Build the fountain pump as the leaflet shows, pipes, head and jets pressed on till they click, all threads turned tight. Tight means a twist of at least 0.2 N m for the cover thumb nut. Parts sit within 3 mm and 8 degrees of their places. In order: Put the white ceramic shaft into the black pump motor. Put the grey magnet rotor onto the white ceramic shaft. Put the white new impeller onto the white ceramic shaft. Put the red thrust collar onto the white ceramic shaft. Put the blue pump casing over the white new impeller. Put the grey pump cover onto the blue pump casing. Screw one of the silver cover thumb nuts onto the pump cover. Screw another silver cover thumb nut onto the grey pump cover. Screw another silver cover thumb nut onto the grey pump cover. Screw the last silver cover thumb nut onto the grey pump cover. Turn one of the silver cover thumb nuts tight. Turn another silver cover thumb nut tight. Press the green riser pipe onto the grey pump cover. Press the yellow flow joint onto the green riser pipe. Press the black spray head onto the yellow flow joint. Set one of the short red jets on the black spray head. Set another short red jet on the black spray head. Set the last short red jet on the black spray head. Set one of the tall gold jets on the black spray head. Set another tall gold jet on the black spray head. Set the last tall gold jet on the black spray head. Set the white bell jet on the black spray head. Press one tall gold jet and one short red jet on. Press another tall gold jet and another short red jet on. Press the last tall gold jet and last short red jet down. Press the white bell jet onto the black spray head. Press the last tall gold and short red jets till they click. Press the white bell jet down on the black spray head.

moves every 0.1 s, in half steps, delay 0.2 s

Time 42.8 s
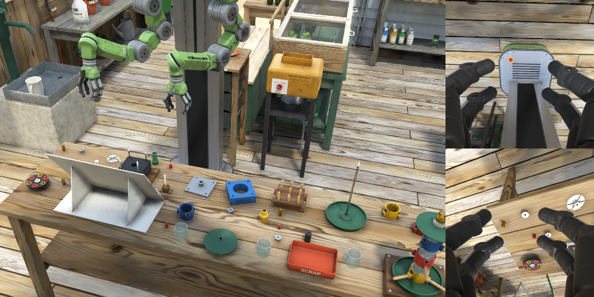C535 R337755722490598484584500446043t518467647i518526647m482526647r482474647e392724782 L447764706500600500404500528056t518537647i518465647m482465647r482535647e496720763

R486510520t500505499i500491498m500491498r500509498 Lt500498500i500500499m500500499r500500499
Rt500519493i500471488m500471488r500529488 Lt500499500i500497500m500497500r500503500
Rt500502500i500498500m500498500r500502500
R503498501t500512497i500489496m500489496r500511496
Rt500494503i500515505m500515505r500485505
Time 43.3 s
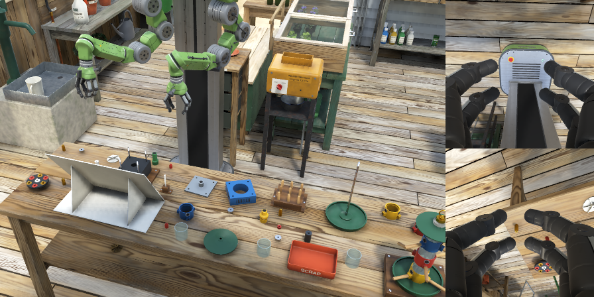C535 R334757725489598484584500445011t518482644i518510643m482510643r482490643e393726784 L447764705500600500404500528053t518535647i518465646m482465646r482535646e496720763

hold
hold
Rm500505501r500495501 L503498503
R503498503
hold
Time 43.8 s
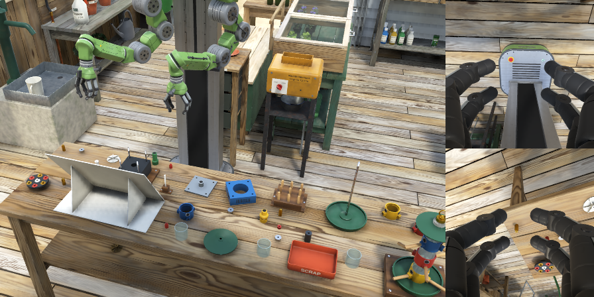C535 R334758725489598484584500445026t518478646i518521646m482521647r482479647e393726784 L447764706500600500404500528054t518535647i518465647m482465647r482535647e496719763

hold
hold
B501502500
B504506500
B509513500
B513519500
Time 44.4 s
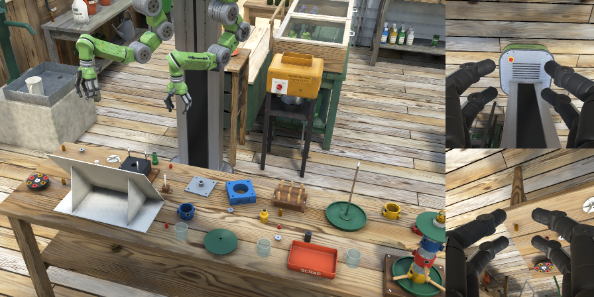C535 R334758725489598484584500445027t518478646i518521646m482522647r482478647e394726783 L448764705500600500404500528054t518535647i518465647m482465647r482535647e497719762

B517526500
B521532500
B524537500
B527541500
B530546500
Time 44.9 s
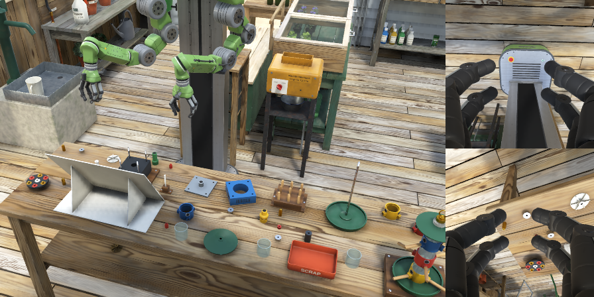C535 R346757711489598484584500445027t518478646i518521646m482522647r482478647e405726769 L460764691500600500404500528054t518535647i518465647m482465647r482535647e508719748

B533549500
R502498499 B535553501
B537556501
B538557500
B539558500
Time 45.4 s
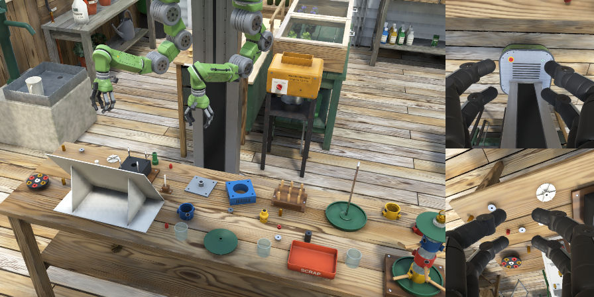C535 R365758688489598484584500445027t518478646i518521646m482522647r482478647e427726744 L479764669500600500404500528054t518535647i518465647m482465647r482535647e530719723

B539559500
B538559500
B538558500
B537557500
B536555500
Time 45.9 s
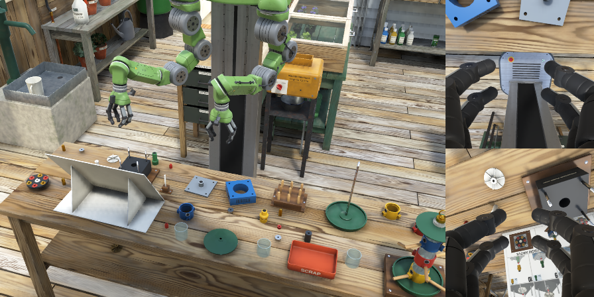C535 R390757659489598484584500445027t518478646i518521646m482522647r482478647e452726715 L504764639500600500404500528054t518535647i518465647m482465647r482535647e555719694

B534552500
B532547500
B529543500
B526539501
B523534501
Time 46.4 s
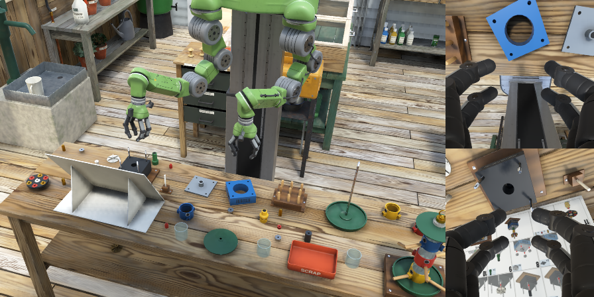C535 R413757632489598484584500445027t518478646i518521646m482522647r482478647e473726690 L527764613500600500404500528054t518535647i518465647m482465647r482535647e576719669

B519529500
B515523500
B511517500
B507510500
B503504500
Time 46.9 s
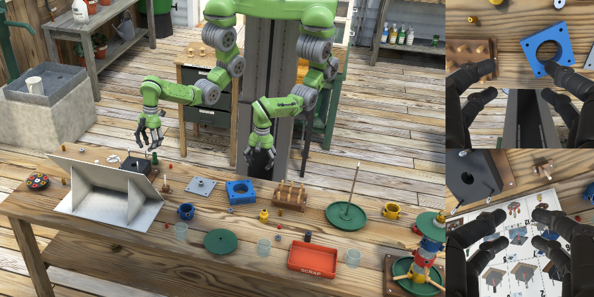C535 R426757617489598484584500445027t518478646i518521646m482522647r482478647e485726676 L540764597500600500404500528054t518535647i518465647m482465647r482535647e588719655

hold
hold
hold
hold
hold
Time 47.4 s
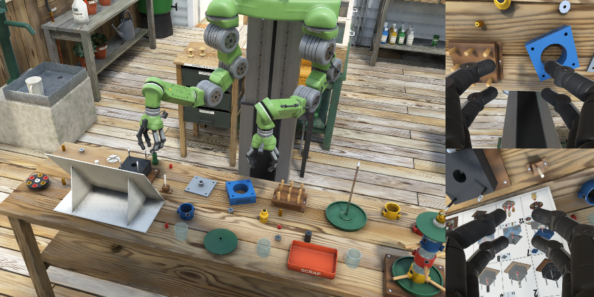C535 R426757617489598484584500445027t518478646i518521646m482522647r482478647e485726675 L540764597500600500404500528054t518535647i518465647m482465647r482535647e588719654

hold
hold
hold
hold
hold
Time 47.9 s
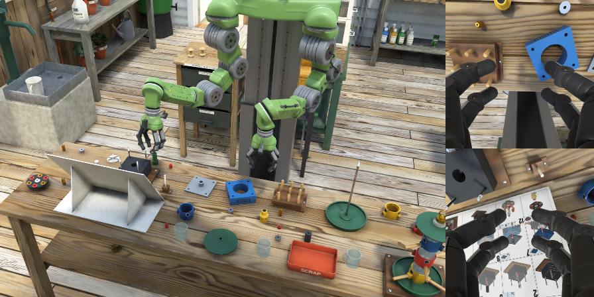C535 R427757616489598484584500445027t518478646i518521646m482522647r482478647e485726675 L541764597500600500404500528054t518535647i518465647m482465647r482535647e588719654

R502500499
hold
hold
R503498501498502501500
hold
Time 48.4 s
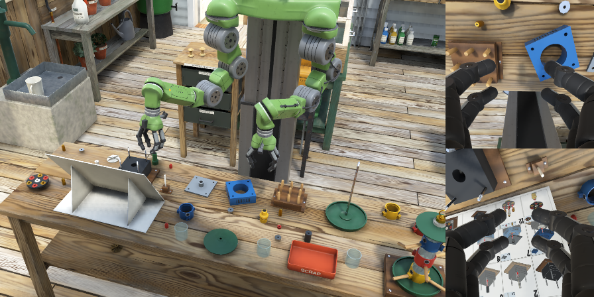C535 R427758616489598484584500445027t518478646i518521646m482522647r482478647e485726675 L540764597500600500404500528054t518535647i518465647m482465647r482535647e588719654

R503498501500500500500
hold
hold
R510518498500488500500
R519542493500476500500
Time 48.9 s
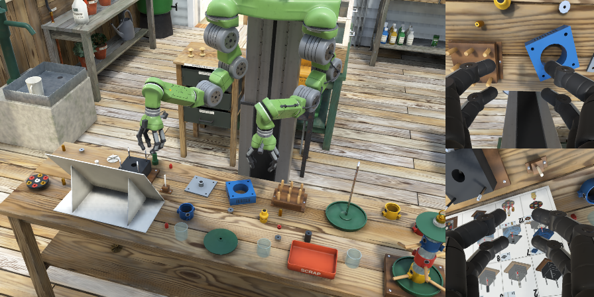C535 R427758616489598483583500445027t518478646i518521646m482522647r482478647e485726675 L540764597500600500404500528054t518535647i518465647m482465647r482535647e588719654

R530570488500462500500
R539588485498452501500
R541592484498450501500
R537586486498452501500
R528566489500464500500
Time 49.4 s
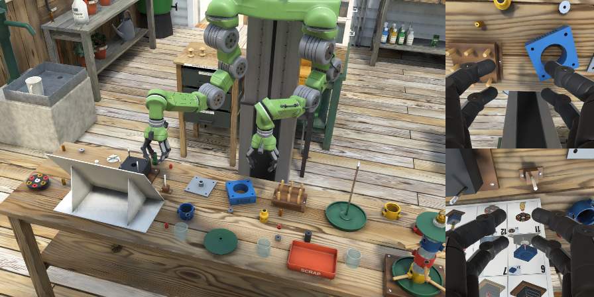C535 R434774612495598481596500473027t518478646i518521646m482522647r482478647e490733678 L540764597500600500404500528054t518535647i518465647m482465647r482535647e588719654

R519540493500478500500
R510518498498488501500
hold
hold
hold
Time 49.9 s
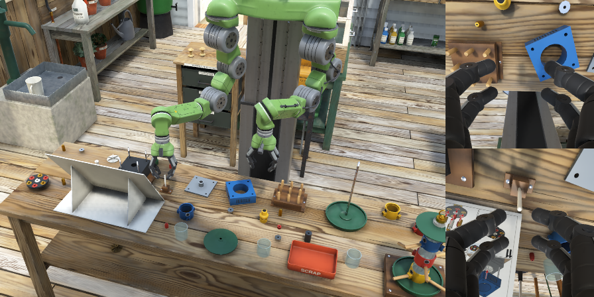C535 R439787610500598480600500498027t518478646i518521646m482522647r482478647e491735679 L540764597500600500404500528054t518535647i518465647m482465647r482535647e588719654

hold
R503520501t500505500i500496500m500495500r500505500
R503536501502500499500
R502532499t500505500i500496500m500495500r500505500
R500518500t500505500i500496500m500495500r500505500
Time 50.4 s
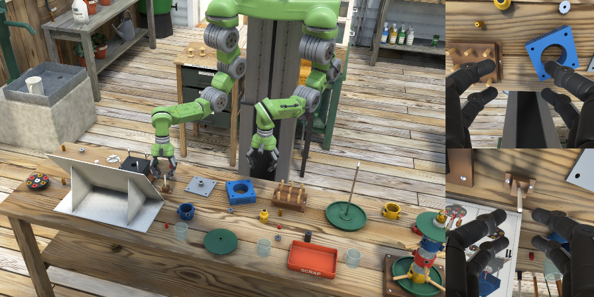C535 R439791610500598481600500498021t518482646i518519646m482519647r482481647e491736679 L540764597500600500404500528054t518535647i518465647m482465647r482535647e588719654

R501508502t500505500i500496500m500495500r500505500
Rt500505500i500496500m500495500r500505500
Rt500505500i500496500m500495500r500505500
Rt500505500i500496500m500495500r500505500
Rt500505500i500495500m500495500r500505500
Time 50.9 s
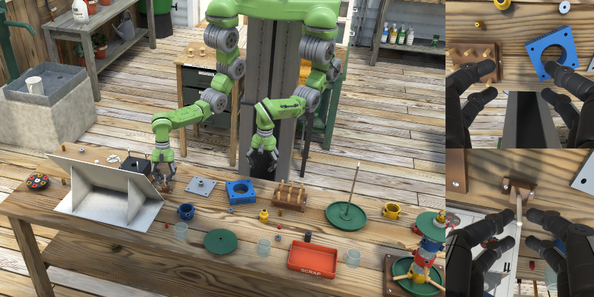C535 R439794610500598481600500498009t518488646i518514646m482512647r482488647e491737679 L540764597500600500404500528054t518535647i518465647m482465647r482535647e588719654

Rt500505500i500495500m500495500r500505500
Rt500501499i500498499m500498499r500502499
Rt500504498i500493497m500495497r500505497
Rt500507496i500488495m500490495r500510495
R503496501t500509495i500487494m500488494r500512494
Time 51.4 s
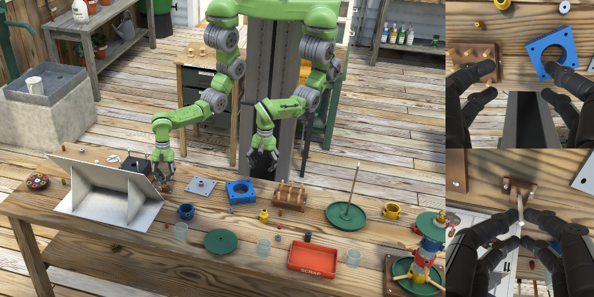C535 R439794610500598481600500498003t518492647i518511647m482507646r482493646e491737679 L540764597500600500404500528054t518535647i518465647m482465647r482535647e588719654

R501476502t500509496
R500452504i500487494
R496422506
R488400509500498500500t500509496
R468394523500494500500
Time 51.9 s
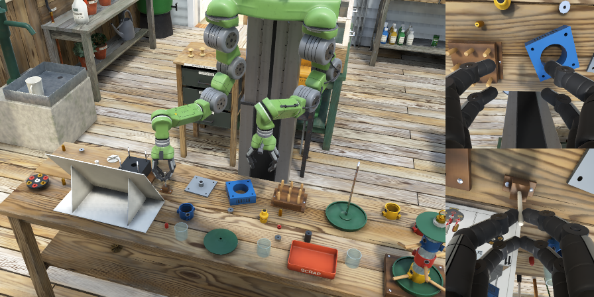C535 R439787610500598481600500498001t518493646i518510646m482506645r482494645e490735679 L540764597500600500404500528054t518535647i518465647m482465647r482535647e588719654

R445400536500490500500
R421418550500486500500
R404442563502484499500
R399476567502484499500e444460494 Le500502500
R404506563500484500500
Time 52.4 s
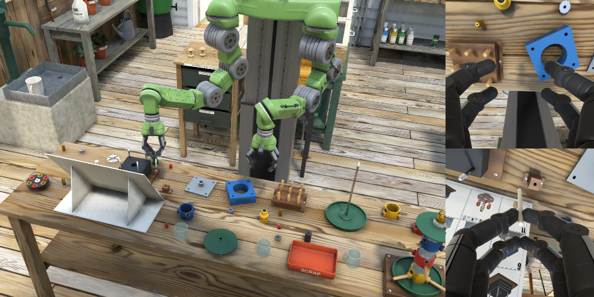C535 R425762619501598480600500506001t518493646i518510646m482506645r482494645e481724675 L541764597500600500404500528054t518535647i518465647m482465647r482535647e588719654

R425542550501486502500
R450566537501490502500
R470558522
R484540515501498502500
R494520507
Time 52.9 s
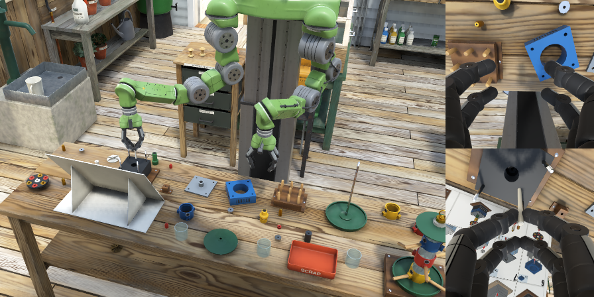C535 R404771633505598481598499519001t518493646i518510646m482506645r482494645e470723675 L540764597500600500404500528054t518535647i518465647m482465647r482535647e588720654

R499504503
hold
hold
R503510501
R503522501498500501500
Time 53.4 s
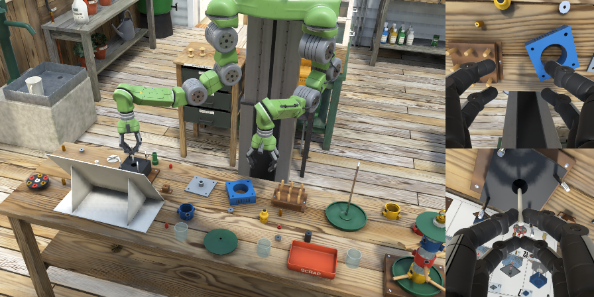C535 R402774634504598481598499519001t518493646i518510646m482506645r482494645e470724675 L540764597500600500404500528054t518535647i518465647m482465647r482535647e588720654

R503532501
R503538503
R501532504498500501500
R501520502
R503512501
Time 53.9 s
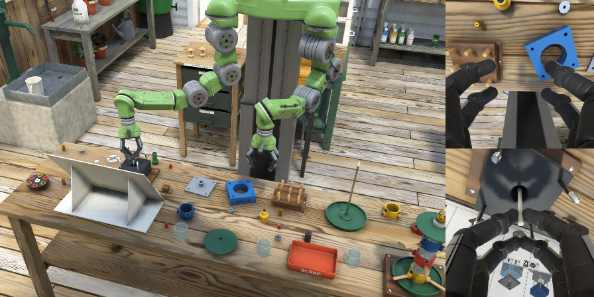C535 R402783634504598480598500519001t518493646i518510646m482506645r482494645e471728676 L540764597500600500404500528054t518535647i518465647m482465647r482535647e588720654

R503510501500500500500
R503510501
R503512501
R503512501
R503514501
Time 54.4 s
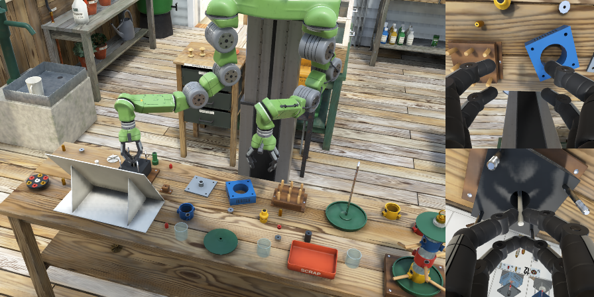C535 R402787634504598480598500519001t518493646i518510646m482506645r482494645e471729676 L540764597500600500404500528054t518535647i518465647m482465647r482535647e588720654

R503514501
R503510501
R503504501
hold
hold
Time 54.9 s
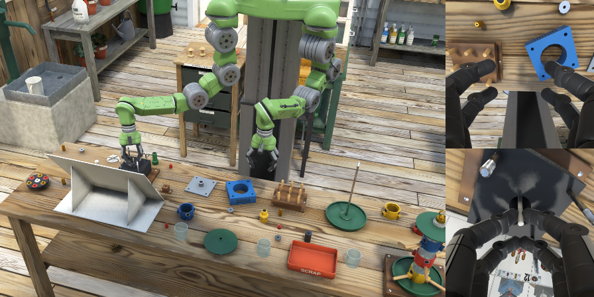C535 R402790634504598480598500519001t518493646i518510646m482506645r482494645e471730676 L540764597500600500404500528054t518535647i518465647m482465647r482535647e588720654

R501498502t500505498i500494498m500494498r500506498 L516510485502496499500
R501496502t500501500i500499500m500499500r500501500 L531520469504490499500
Rt500499500i500501500m500501500r500499500 L547532450506484500500
Rt500498500i500501500m500501500r500499500 L560544434506480500500
Rt500498499i500502499m500502499r500498499 L570552421508476499500
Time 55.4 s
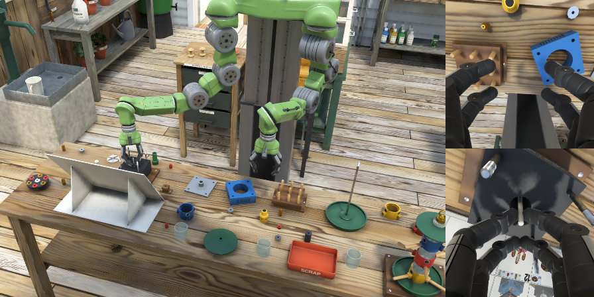C535 R402790634504598480598500519003t518492647i518511647m482507646r482493646e471730676 L546768590501600503402500521054t518535647i518465647m482465647r482535647e587721651

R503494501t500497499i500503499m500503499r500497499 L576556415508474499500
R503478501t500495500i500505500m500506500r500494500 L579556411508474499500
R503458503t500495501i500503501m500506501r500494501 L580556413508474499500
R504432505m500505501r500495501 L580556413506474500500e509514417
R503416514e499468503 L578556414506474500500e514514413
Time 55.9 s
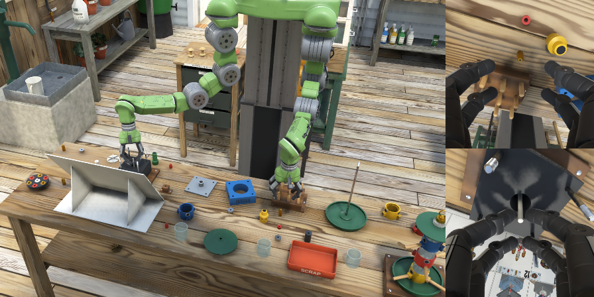C535 R402785634504598479598500519013t518486646i518516646m482512646r482488646e471729676 L565783567499599513400500497054t518535647i518465647m482465647r482535647e586724634

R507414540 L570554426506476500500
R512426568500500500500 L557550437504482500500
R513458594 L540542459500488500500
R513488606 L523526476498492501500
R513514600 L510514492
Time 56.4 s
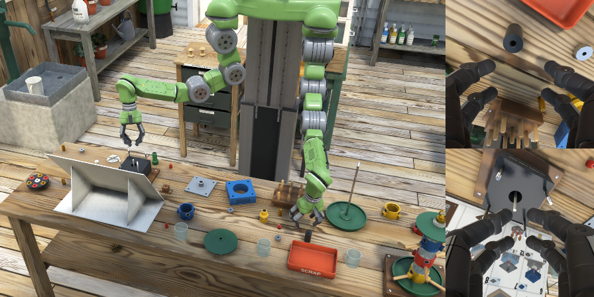C535 R404767647503598479598501519015t518485647i518516647m482515646r482485646e475722681 L582798549496598520402500478054t518535647i518465647m482465647r482535647e590725613

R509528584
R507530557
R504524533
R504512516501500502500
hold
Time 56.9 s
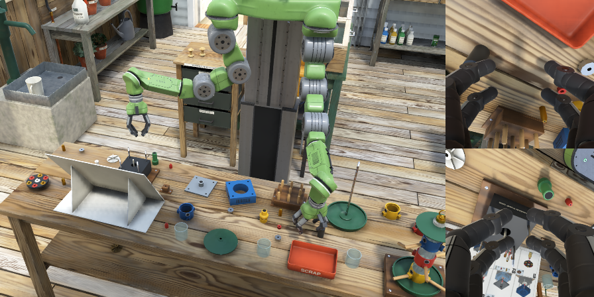C535 R406772666504598479598500519015t518485647i518516647m482515646r482485646e480724686 L583799548495598519403500477054t518535647i518465647m482465647r482535647e591725611

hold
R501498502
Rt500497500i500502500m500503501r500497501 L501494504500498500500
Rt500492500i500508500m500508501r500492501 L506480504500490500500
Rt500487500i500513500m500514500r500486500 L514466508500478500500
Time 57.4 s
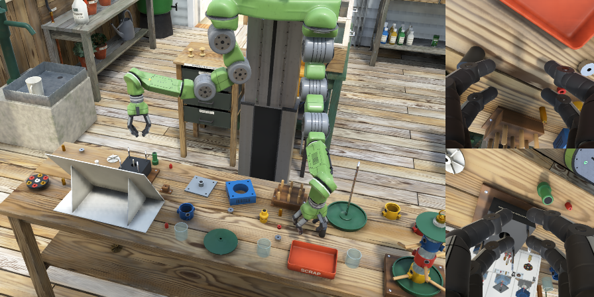C535 R407773667503598479598501519016t518484647i518516647m482515646r482485646e480724686 L583799548495598519403500476054t518535647i518465647m482465647r482535647e591725612

Rt500488500i500512500m500513500r500487500 L524464512500464500500
L532470516500452500500
L537484518502442499500
L538500520502438499500
L533518517500444500500
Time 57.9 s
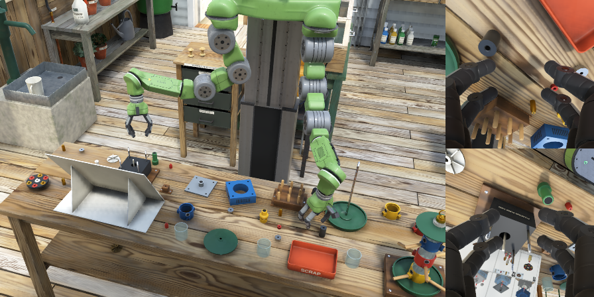C535 R407773667503598479598501519044t518470647i518530647m482530647r482470647e480724686 L590792551488598515422500437054t518535647i518465647m482465647r482535647e595726618

L527532515500452500500
L521534511500466500500
L516528507500478500500
L508514503500488500500
R501500502 L501504504
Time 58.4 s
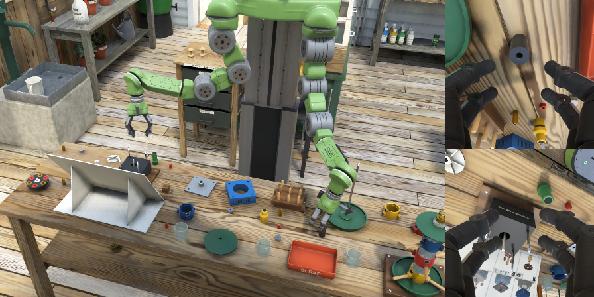C535 R407773667503598479598501519044t518470647i518530647m482530647r482470647e480724686 L596799553483598511447500415054t518535647i518465647m482465647r482535647e598732623

hold
hold
L500510500t500497500i500503500m500503500r500497500
L499522498t500491500i500508500m500508500r500492500
L502520499t500488500i500512500m500512500r500488500
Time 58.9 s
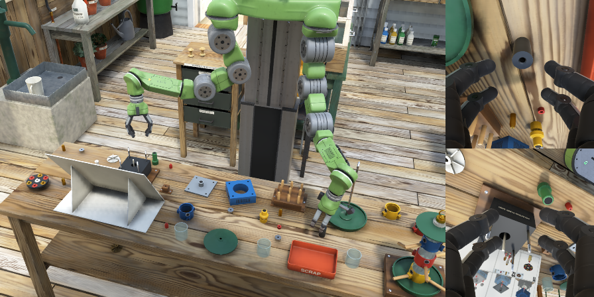C535 R406773667503598479598501519044t518470647i518530647m482530647r482470647e480724686 L596801553483598510449500414051t518533647i518466647m482466647r482534647e598732623

L502510499t500487500i500512500m500512500r500488500
L501506502t500492500i500512500m500512500r500488500
Lt500494500i500505500m500505500r500495500
L501498502t500499500i500505500m500505500r500495500
Lt500495498i500506498m500505498r500495498
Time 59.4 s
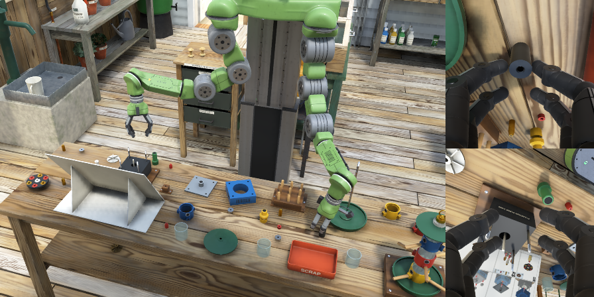C535 R407773667503598479598501519044t518470647i518530647m482530647r482470647e480724686 L596804553483598510449500414022t518519647i518481647m482481647r482519647e598733623

Lt500489495i500515494m500514494r500486494
Lt500483492i500523489m500521490r500479490
Lt500483493
L501494502t500483493i500524489m500511495r500489495
L501476502i500524490
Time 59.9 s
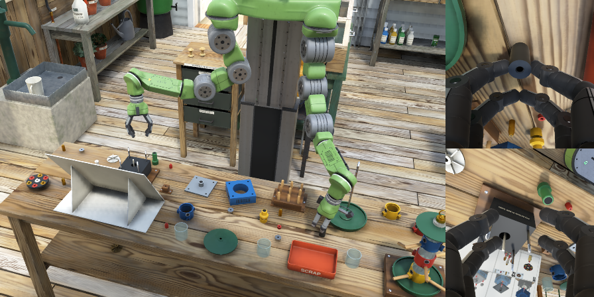C535 R407773667503598479598501519044t518470647i518530647m482530647r482470647e480724686 L596804553483598510449500414018t518517646i518483646m482494641r482506641e598733623

L499454503
L493424505
L486402508500498500500
L466398513500496500500
L443410520502492499500
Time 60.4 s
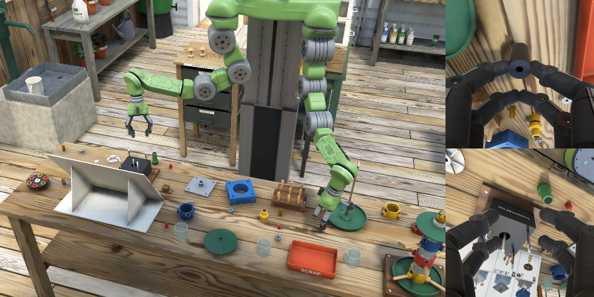C535 R407773667503598479598501519044t518470647i518530647m482530647r482470647e480724686 L593785554483598509450499414017t518516646i518483646m482494641r482506641e597730625

L413444530503488501500
L388480537501484502500
L379498543501482502500
L379500543503482501500
L379498543503482501500
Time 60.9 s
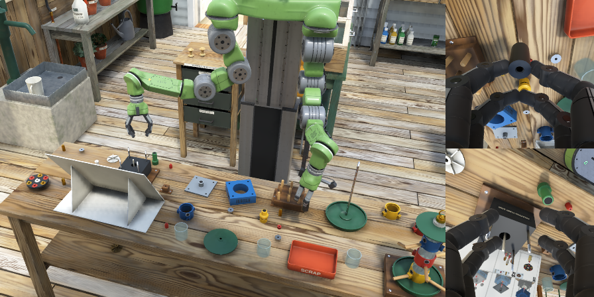C535 R406773667503598479598501519044t518470647i518530647m482530647r482470647e480724686 L570776562482598507460500408017t518516646i518483646m482494641r482506641e590730632

L379498543501482502500
L377500543501482502500
L379500543501482502500
L379498543499482503500
L379498543499482503500
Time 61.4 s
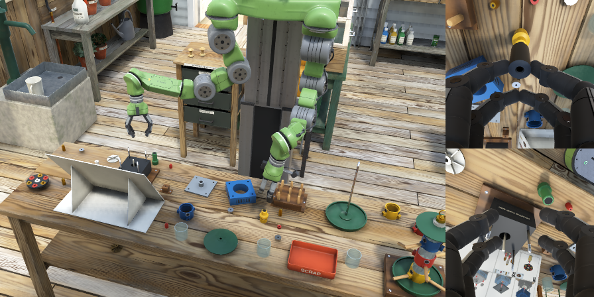C535 R406773667503598479598501519044t518470647i518530647m482530647r482470647e480724686 L533776574482598505478500402017t518516646i518483646m482494641r482506641e582734637

L379498543501482502500
L383500541501482502500
L396512536501484502500
L417524530499486503500
L443526520499490503500
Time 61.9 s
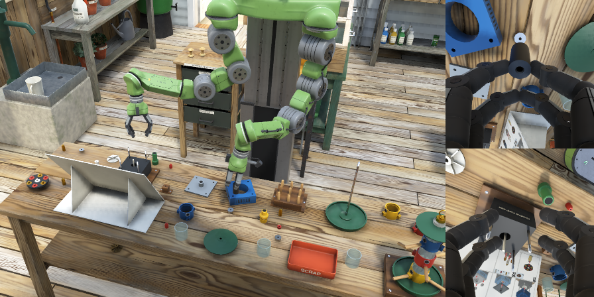C535 R406773667503598479598501519044t518470647i518530647m482530647r482470647e480724686 L502778585481598502494501400017t518516646i518483646m482494641r482506641e569735636

L468522512
L487512505
hold
hold
hold
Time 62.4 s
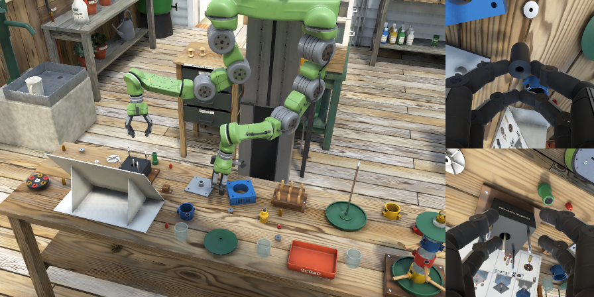C535 R406773667503598479598501519044t518470647i518530647m482530647r482470647e481724686 L496782587481598501497500400017t518516646i518483646m482494641r482506641e565735636

hold
hold
B499495500
B497485500
B494475500
B492466500
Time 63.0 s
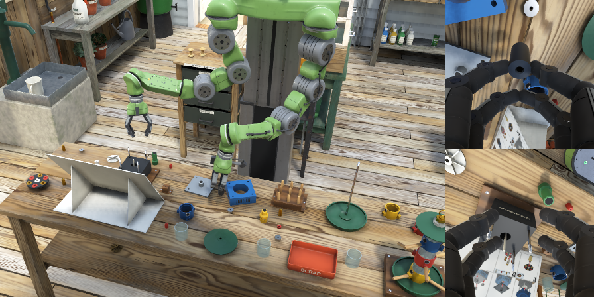C535 R404772668502598479598502519044t518470647i518530647m482530647r482470647e478724687 L493782588480598501497500400017t518516646i518483646m482494641r482506641e563735637

L490498508t500484494i500523490m500510496r500490496 B491458499
B490452499
B488448499
Lt500486494i500521491m500508496r500492496 B488447500
Lt500488495i500518493m500505498r500495498 B488447500
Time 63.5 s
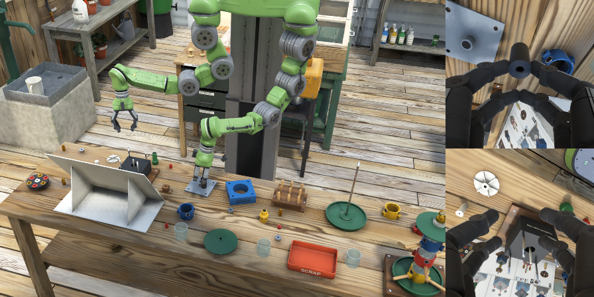C535 R380773681503598479598501519044t518470647i518530647m482530647r482470647e457724699 L469782602481598501497500400017t518516646i518483646m482494642r482506642e542735649

Lt500490496i500515494m500502499r500498499 B489449500
Lt500491497i500513495m500501500r500499500 B490453499
Lt500492497i500512496m500501500r500499500 B491459499
Lm500501500r500499500 B492466500
Lt500492497i500511496m500499500r500501500 B494476500
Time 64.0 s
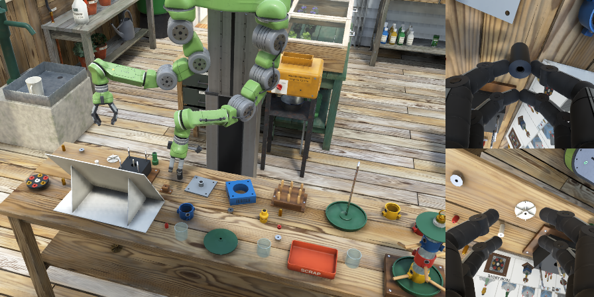C535 R358773693503598479598501519044t518470647i518530647m482530647r482470647e433724712 L447782613481598501496500400018t518517647i518483646m482493643r482507643e518735662

Li500510496 B497486500
Lt500493498i500509497m500498501r500502501
Li500511496m500499500r500501500
Lt500491497i500512495m500502499r500498499
Lt500492497i500511496m500501499r500499499
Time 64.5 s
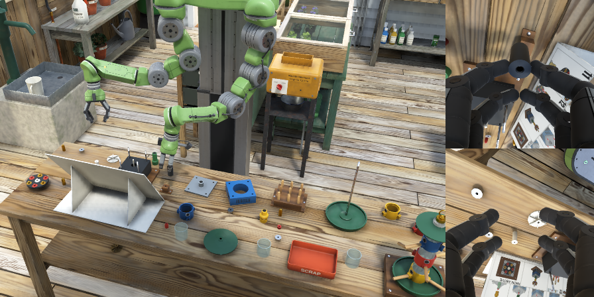C535 R353773696503598479598501519044t518470647i518530647m482530647r482470647e427724716 L442782616480598501497500400019t518517647i518482646m482492643r482508643e512735665

hold
hold
Lt500491497i500512496m500501500r500499500
Lm500502500r500498500
hold
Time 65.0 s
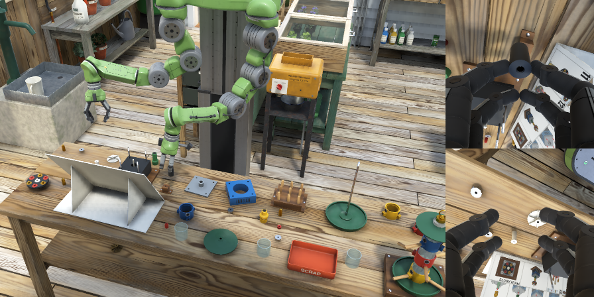C535 R352773697503598479598501519044t518470647i518530647m482530647r482470647e427724716 L441782617481598501496500400018t518517647i518483646m482492643r482508643e511735665

Li500511496m500501500r500499500
L501492502t500493497i500509497m500498500r500502500
L495472504t500495498i500507498m500496501r500504501
L488448507500498500500i500506498m500496501r500504501
L470428512500494500500t500493497i500509497m500499500r500501500
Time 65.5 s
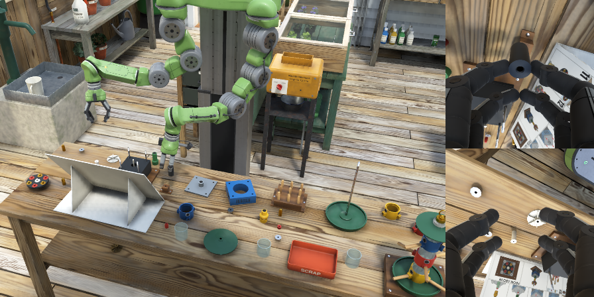C535 R353773696503598479598501519044t518470647i518530647m482530647r482470647e427724716 L441780617480598501497500400019t518517647i518482646m482491643r482509643e511735665

L448422520500492500500t500490496i500514495m500506498r500494498
L417442530500486500500t500488495i500518493m500509496r500491496
L390466538500482500500t500487495i500520492m500509496r500491496
L379480543500482500500t500488495i500518493m500505498r500495498
L385492540501482502500t500489496i500516494m500504499r500496499
